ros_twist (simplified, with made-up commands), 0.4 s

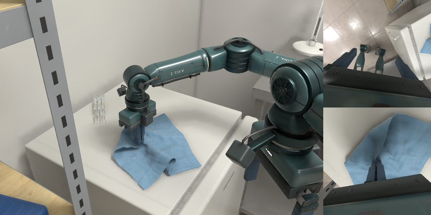R 546 -454 29, 0 0 -100, -80 -60 0, 3. L 416 -5 233, 0 0 -100, 0 -100 0, 110. Camera 661 261 614, -21 -81 -54, -97 25 0

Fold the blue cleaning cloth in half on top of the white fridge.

right_twist: {linear: {x: 0.000, y: -0.001, z: -0.016}, angular: {x: 0.00, y: 0.00, z: 0.01}}
right_gripper: {position: 0.004}
left_twist: {linear: {x: 0.000, y: 0.000, z: 0.000}, angular: {x: 0.00, y: 0.00, z: 0.00}}
left_gripper: {position: 0.110}
